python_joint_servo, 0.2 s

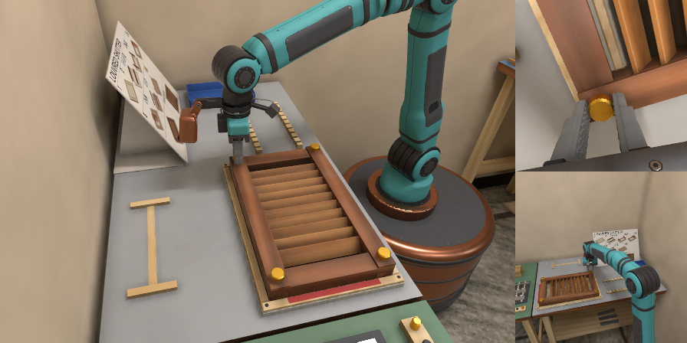R joints -19 10 97 0 72 20, 716 221 67, 0 0 -100, 3 100 0, 25. Camera 794 966 607, -13 -77 -62, -99 16 2
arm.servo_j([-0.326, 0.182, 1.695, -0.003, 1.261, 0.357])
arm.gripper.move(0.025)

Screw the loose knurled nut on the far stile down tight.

arm.servo_j([-0.327, 0.183, 1.694, -0.003, 1.263, 0.916])
arm.gripper.move(0.000)
